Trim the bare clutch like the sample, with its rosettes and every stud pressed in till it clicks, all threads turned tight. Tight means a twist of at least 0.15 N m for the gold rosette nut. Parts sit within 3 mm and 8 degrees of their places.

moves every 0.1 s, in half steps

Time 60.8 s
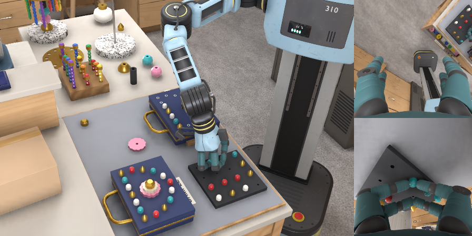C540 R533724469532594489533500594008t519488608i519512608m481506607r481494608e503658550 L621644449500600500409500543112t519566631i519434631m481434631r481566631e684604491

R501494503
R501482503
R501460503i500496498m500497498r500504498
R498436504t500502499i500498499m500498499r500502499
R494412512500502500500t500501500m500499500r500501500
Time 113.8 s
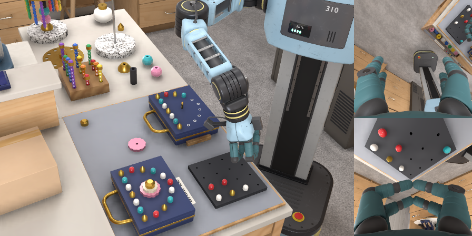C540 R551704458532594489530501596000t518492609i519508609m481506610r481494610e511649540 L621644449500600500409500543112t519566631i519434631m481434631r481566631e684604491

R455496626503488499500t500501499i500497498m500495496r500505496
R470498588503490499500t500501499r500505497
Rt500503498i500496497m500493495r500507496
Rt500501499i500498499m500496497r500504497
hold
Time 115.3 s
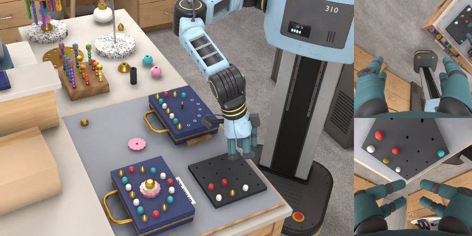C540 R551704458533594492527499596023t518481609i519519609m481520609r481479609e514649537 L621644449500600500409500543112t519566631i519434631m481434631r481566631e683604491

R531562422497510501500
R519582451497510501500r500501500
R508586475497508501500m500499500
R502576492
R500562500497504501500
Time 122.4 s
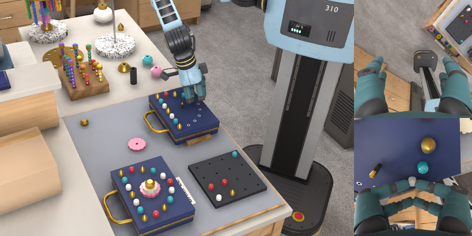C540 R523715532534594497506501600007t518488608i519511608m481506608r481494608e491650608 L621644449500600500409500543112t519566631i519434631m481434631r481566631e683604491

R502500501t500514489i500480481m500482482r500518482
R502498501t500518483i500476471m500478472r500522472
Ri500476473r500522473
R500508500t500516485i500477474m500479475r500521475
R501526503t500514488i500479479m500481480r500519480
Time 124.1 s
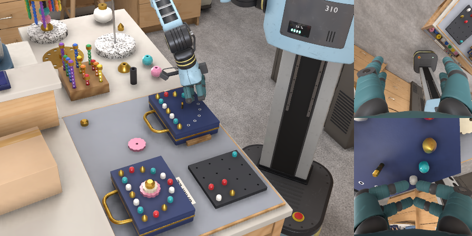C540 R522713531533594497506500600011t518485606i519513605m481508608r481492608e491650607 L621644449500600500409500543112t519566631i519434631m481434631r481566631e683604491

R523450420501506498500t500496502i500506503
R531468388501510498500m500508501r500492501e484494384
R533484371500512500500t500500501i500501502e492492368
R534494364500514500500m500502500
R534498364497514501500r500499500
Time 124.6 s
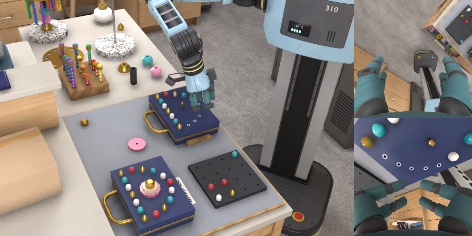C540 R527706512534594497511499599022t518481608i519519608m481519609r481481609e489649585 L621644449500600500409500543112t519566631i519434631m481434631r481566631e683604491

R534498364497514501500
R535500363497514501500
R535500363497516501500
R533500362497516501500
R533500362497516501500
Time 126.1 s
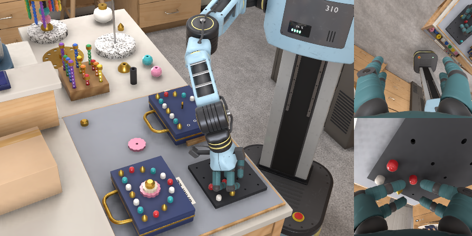C540 R542723451532594489533500594022t518481609i519519609m481519609r481481609e521659533 L621644449500600500410500543112t519566631i519434631m481434631r481566631e684604491

hold
hold
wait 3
R500498504
hold
hold
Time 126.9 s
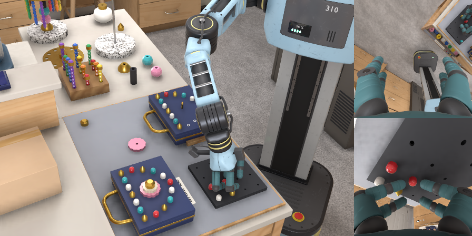C540 R542724452532594489534500594022t518481609i519519609m481519609r481481609e521659534 L621644449500600500409500543112t519566631i519434631m481434631r481566631e684604491

hold
R500502504t500504500i500495500m500495500r500505500
R500504504
Rt500505500i500495500m500495500r500505500
Rt500504500i500495500m500495500r500505500
Rt500504500i500496500m500495500r500505500
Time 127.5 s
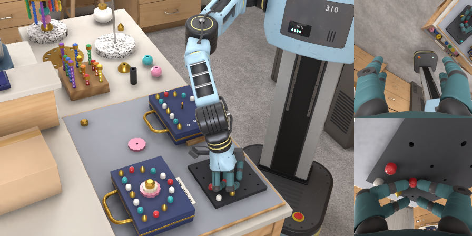C540 R542724452532594489533500594011t519486609i519513609m481513609r481487609e521659534 L621644449500600500409500543112t519566631i519434631m481434631r481566631e684604491

Rt500500501i500500501m500495500r500505500
Rt500499500i500501500m500495500r500505500
Rm500495500r500505500
Rm500495500r500505500
Rt500501499i500498499m500499499r500501499
Rt500503499i500496498m500498497r500502497
Rt500504498i500494497m500496496r500504496
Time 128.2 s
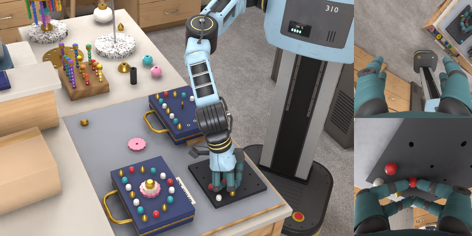C540 R542724452532594489533500594009t518487608i519512608m481506608r481494608e521659534 L621644449500600500409500543112t519566631i519434631m481434631r481566631e684604491

R499500502t500504498i500494497m500496496r500504496
R499498502t500504498i500494497m500495497r500504497
R501492503
R500482504
R500460504498500499500r500504497
R500438504
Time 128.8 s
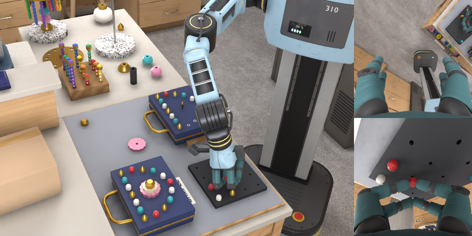C540 R542721452532594488533500594008t518488608i519512608m481506608r481494607e520658534 L621644449500600500409500543112t519566631i519434631m481434631r481566631e684604491

R499412515
R495400531500498500500
R488412563500496500500e437454548
R483438595501494498500e419462573
R477466619e413478595
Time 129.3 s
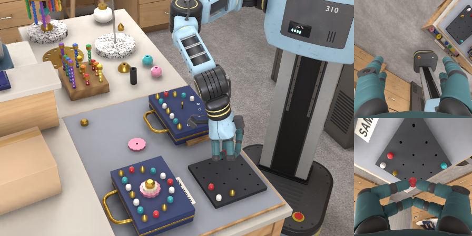C540 R540704462532594488532501595008t518488608i519512608m481506608r481494607e509649542 L621644449500600500409500543112t519566631i519434631m481434631r481566631e684604491

R475486631503494499500
R475496636503494499500
R478498635503494499500
R478500635503494499500
R476500634503494499500
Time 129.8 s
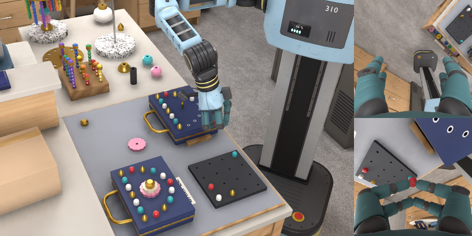C540 R534703489532594489529501596008t518488608i519512608m481506608r481494607e494648565 L621644449500600500409500543112t519566631i519434631m481434631r481566631e684604491

R476500634503494499500
R476500634501494498500
R477500632501494498500
R478504630503494499500
R482518614503494499500
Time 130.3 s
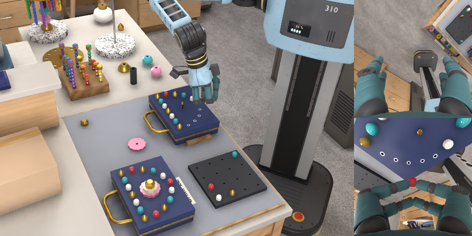C540 R529704516533594490525502597008t518488608i519512608m481506608r481494607e489649592 L621644449500600500409500543112t519566631i519434631m481434631r481566631e683604491

R484532596
R490542562503496499500
R495544536
R499532515
hold
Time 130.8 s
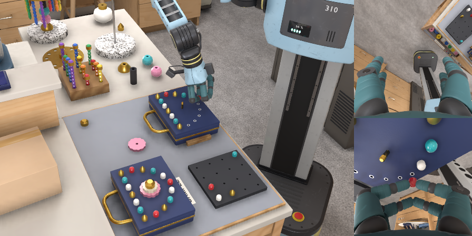C540 R527711526533594492523500597008t518488608i519512608m481506608r481494607e490650604 L621644449500600500409500543112t519566631i519434631m481434631r481566631e683604491

R501506503
hold
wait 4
R503498499
hold
hold
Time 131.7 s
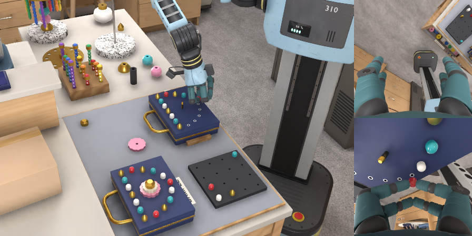C540 R527712526533594492523500597008t518488608i519512608m481506608r481494607e490650604 L621644449500600500409500543112t519566631i519434631m481434631r481566631e683604491

hold
hold
R503504499
R503510499
R503518499
R502520501
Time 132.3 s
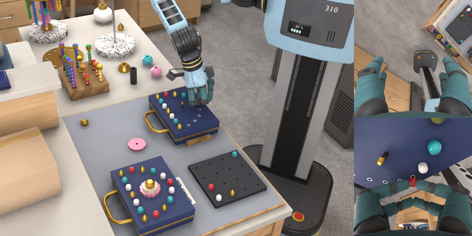C540 R527714525533594492523500597008t518488608i519512608m481506608r481494607e490650604 L621644449500600500409500543112t519566631i519434631m481434631r481566631e683604491

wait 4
Rt500505498i500492495m500493495r500507495
R501500503t500511493i500483487m500485487r500515487
Rt500516486i500477476m500479476r500521476
R501502503t500517484i500477473m500478473r500522473
R501518503i500477473m500478473r500522473
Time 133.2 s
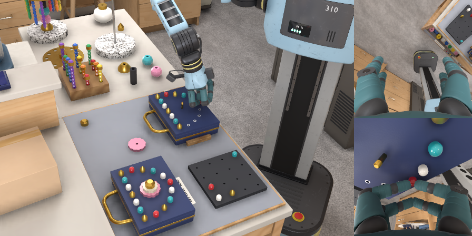C540 R527715526533594492523500597004t519490607i519510607m481504607r481496607e490651603 L621644449500600500409500543112t519566631i519434631m481434631r481566631e683604491

R501532503r500522474
R501534503
Ri500477475
R499530502
hold
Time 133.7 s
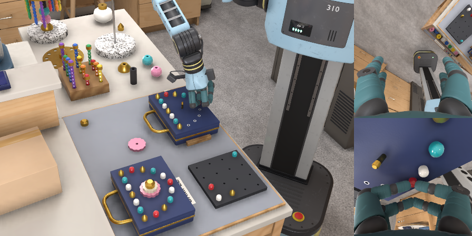C540 R527716525531595492523501597004t519490605i519510605m481504607r481496607e490651603 L622644449500600500409500543112t519566631i519434631m481434631r481566631e683604491

hold
R498514504t500513490i500481484m500482480r500518481
R499496502t500505497i500493495m500493494r500507494
R500474500t500499500i500501500m500501500r500499500
R501454494498502495500t500497500i500503500m500503500r500497500
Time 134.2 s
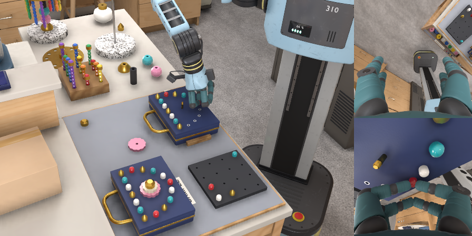C540 R527716525531595492523500597005t519490605i519511605m481505607r481495607e490651603 L621644449500600500409500542112t519566631i519434631m481434631r481566631e683604491

R504444466499510497500t500495500i500504499m500504499r500495499
R510450438499520497500t500494502i500507502m500512501r500489501e490486445
R510468415501530498500t500495502i500505503r500489501e490488423
R508484405500540500500i500504503r500492502
R507494407500546500500t500498501r500496501
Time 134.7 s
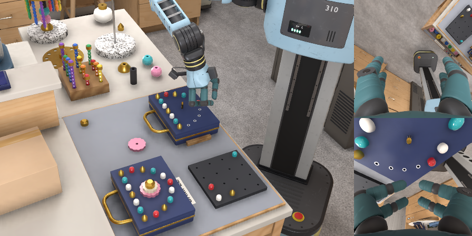C540 R528707513532594488537499593020t519482608i519518607m481517609r481483608e489649593 L621644449500600500409500543112t519566631i519434631m481434631r481566631e683604491

R507496409497550501500t500499501m500502500r500498501
R507498409497550501500t500499501i500501501
R507498409497550501500i500501501
R505500408498550499500
R505500408498550499500
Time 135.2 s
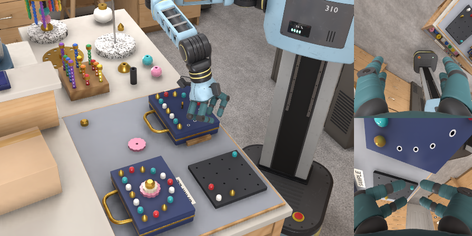C540 R529706493525594478567500574022t519481609i519519609m481519609r481481609e490649578 L621644449500600500410500543112t519566631i519434631m481434631r481566631e683604491

R504500410497550501500
R504500410497550501500e522494423
R504500410499550502500e526492423
R503498411499550502500e531492422
R503498411497550501500e536496422
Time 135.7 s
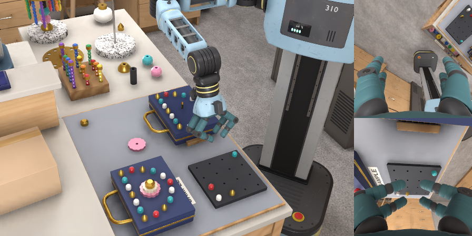C540 R530706476517594471587499550022t519481609i519519609m481519609r481481609e495648562 L621644449500600500410500543112t519566631i519434631m481434631r481566631e684603491

R502498413497550501500e539498424
R500498412497550501500e545494426
R500498412497550501500e551498423
R502498413497552501500
R501500415499552502500
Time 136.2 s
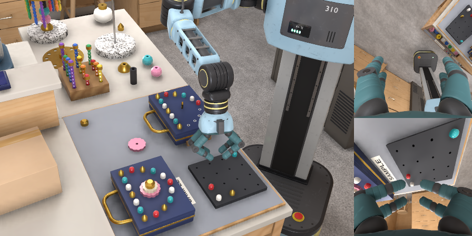C540 R530706457506594467599499517022t519481609i519519609m481519609r481481609e504647547 L621644449500600500409500543112t519566631i519434631m481434631r481566631e683604491

R500502417499550502500
R499508419499550502500
R500522426497550501500
R500538435497548501500
R500560453496538503500
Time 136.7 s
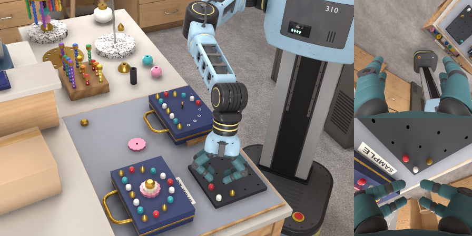C540 R530708440494594467598499481022t519481609i519519609m481519609r481481609e521649532 L621644449500600500409500543112t519566631i519434631m481434631r481566631e684604491

R499574470499526502500
R499574488499514502500
R499564497
R499544502
R498522504
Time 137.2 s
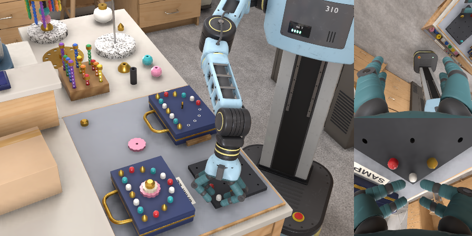C540 R530723435489594468594500467022t519481609i519519609m481519609r481481609e531657528 L621644449500600500410500543112t519566631i519434631m481434631r481566631e684604491

hold
hold
hold
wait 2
R499498506
hold
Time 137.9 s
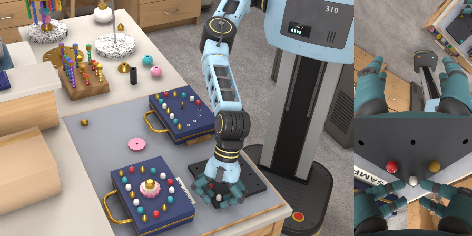C540 R530724435489594468594500467022t519481609i519519609m481519609r481481609e531657528 L621644449500600500409500543112t519566631i519434631m481434631r481566631e684604491

R499498506
hold
hold
R500502504t500505500i500495500m500495500r500505500
R502504505
Rt500505500i500495500m500495500r500505500
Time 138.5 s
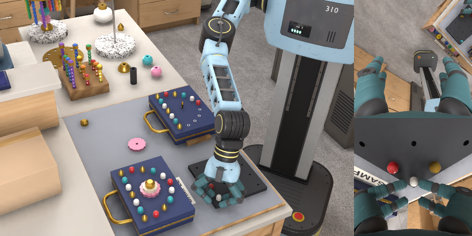C540 R530724435489594468594500467016t519484609i519516609m481516609r481484609e531657528 L621644449500600500409500543112t519566631i519434631m481434631r481566631e684604491

Rt500505500i500495500m500495500r500505500
Rt500505500i500495500m500495500r500505500
Rt500499500i500501500m500495500r500505500
Rt500499500i500501500m500495500r500505500
Rm500495500r500505500
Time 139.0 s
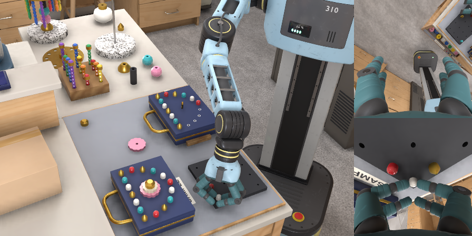C540 R530724435489594468594500467011t519487609i519514609m481509609r481491609e531657528 L621644449500600500409500543112t519566631i519434631m481434631r481566631e684604491

Rm500495500r500505500
Rt500501499i500498499m500499499r500501499
Rt500503498i500496498m500498497r500502497
Rt500504497i500493496m500496495r500505495
hold
Rm500496497
R500492504t500502500i500496499m500498499r500502499
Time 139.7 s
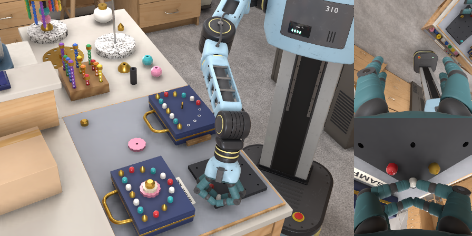C540 R530724435489594468594500467008t519488608i519512608m481506607r481494608e531657528 L621644449500600500409500543112t519566631i519434631m481434631r481566631e684604491

R498480504t500501500i500498499m500499500r500501499
R499458502i500498499
R500432504r500501499
R501410516498492499500
R500400534498482499500
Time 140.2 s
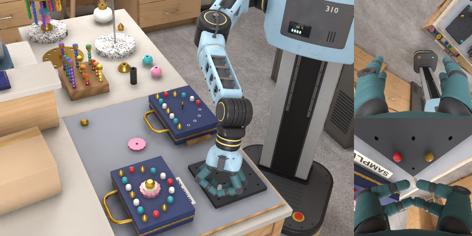C540 R530713436489594467595500468009t519488609i519513609m481507608r481494608e527653529 L621644449500600500409500543112t519566631i519434631m481434631r481566631e684604491

R499416563500468500500t500502499i500497498m500498499r500502499
R497440589500458500500i500496498m500498498r500503498
R495468610500452500500t500503498i500496497m500497498
R495486619500450500500i500495497m500496498r500504497
R497496624503450499500t500504498i500494496m500496497
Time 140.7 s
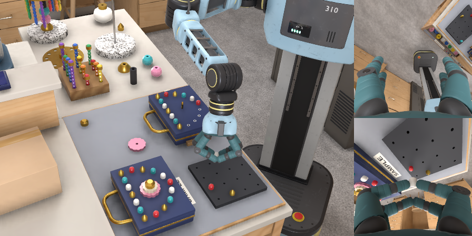C540 R529703452497593465600501494008t519488608i519513608m481506608r481494608e507645544 L621644449500600500409500543112t519566631i519434631m481434631r481566631e684604491

R497500624503450499500m500496497r500505497e429494603
R497502624503450499500
R498502625503450499500m500496497
R498500625503448499500
R498500625503448499500
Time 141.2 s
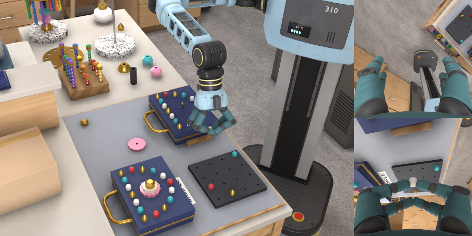C540 R528703480511594467594501533008t519488608i519512608m481506607r481494608e494645566 L621644449500600500409500543112t519566631i519434631m481434631r481566631e683604491

R497500624503448499500
R496502626503450499500
R496502626503450499500
R496504626503450499500
R497516615503456499500
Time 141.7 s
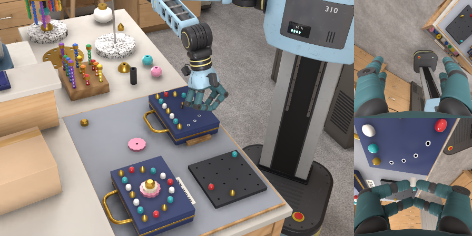C540 R527704503520594472580501561008t519488608i519512608m481506607r481494608e489647590 L621644449500600500409500543112t519566631i519434631m481434631r481566631e683604491

R497530602501466498500
R497542571501478498500
R499546542
R500536518502496501500i500495497m500496498
Rt500502499i500497498m500498499r500502499
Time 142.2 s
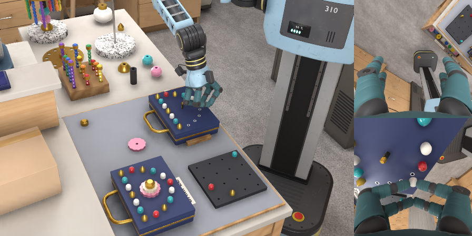C540 R526712517525594476569500572008t519488608i519512608m481506608r481494608e490650602 L621644449500600500409500543112t519566631i519434631m481434631r481566631e683604491

Rt500501500i500497499m500499500
hold
Rr500502499
Rt500502499i500497498
hold
hold
R503498499
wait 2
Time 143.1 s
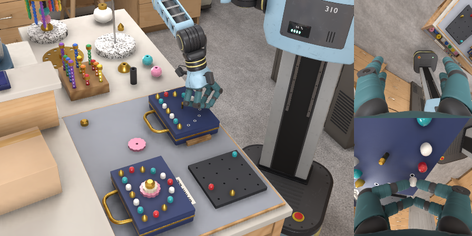C540 R527712516525594476569500572009t519488609i519513609m481507609r481494609e490650602 L621644449500600500409500543112t519566631i519434631m481434631r481566631e683604491

hold
R502500501
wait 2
R500502500
R500508500
R500514500
R502518501
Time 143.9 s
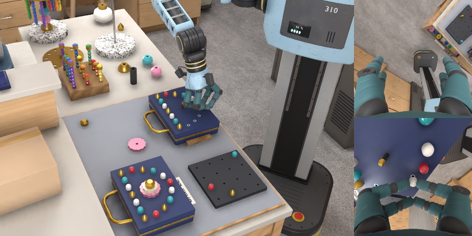C540 R526713516525594476569500572009t519488609i519513609m481507609r481494609e490650602 L621644449500600500409500543112t519566631i519434631m481434631r481566631e683604491

R502514501
hold
Rt500502499i500497499m500497498
Ri500496499r500503498
Rt500503498i500496498m500496497r500504497
Ri500495497
Rt500508495i500488492m500489492r500511491
